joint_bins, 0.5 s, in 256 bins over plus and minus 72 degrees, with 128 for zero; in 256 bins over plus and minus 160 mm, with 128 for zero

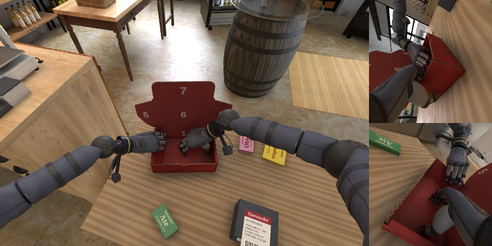R joints 54 30 -82 80 -88 48 123, 484 -43 816, 1 1 -100, -5 100 1, 72, tips 16 2 124, 21 89 125, 4 89 125, -13 90 122, -27 91 108. L joints 24 45 -54 98 82 -28 -78, 499 112 841, 51 -19 -84, -1 97 -23, 25, tips 15 -28 123, 21 -68 125, 4 -66 125, -12 -65 122, -28 -90 109. Torso joints 775. Base. Head 0 52. Camera 121 0 1480, 62 0 -79, 0 -100 0

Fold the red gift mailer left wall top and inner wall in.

128 128 128 128 128 128 128 151 128 128 128 128 128 128 128 128 128 128 128 128 128 128 128 126 128 131 126 141 128 116 13 129 121 127 128 133 128 128 132 128 128 130 127 128 128 128 128 128 128 128 128 128
